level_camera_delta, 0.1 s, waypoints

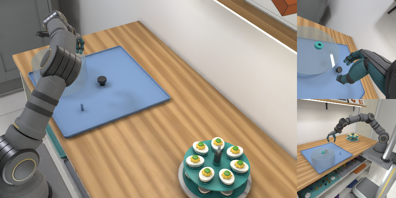R -268 831 1255, 0 100 -1, 38 1 92, 42, tips 12 12 104, 20 67 105, 6 67 105. Base. Camera 1021, 0 64 77, 100 0 0

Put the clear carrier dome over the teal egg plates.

R437518563501477501501t500500500i500501500m500501500 B500499500
